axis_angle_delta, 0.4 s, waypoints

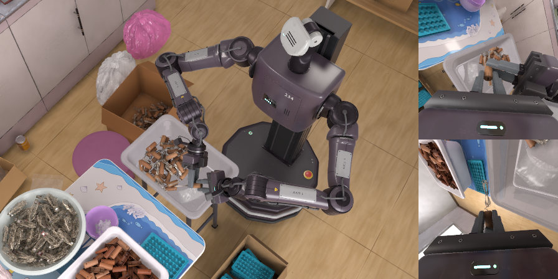R 543 -71 213, 60 40 -69, -76 2 -65, 17. L 533 -40 228, 12 -70 -70, -50 -65 57, 19. Camera 1114 387 1842, -40 -28 -87, -64 77 5

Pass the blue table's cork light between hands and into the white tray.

right position: 0.0 0.0 0.0; rotation: 0.97 0.26 0.01 0.5; gripper: 5.4
left position: 0.0 0.0 0.0; rotation: -0.99 0.10 -0.01 0.3; gripper: 1.1
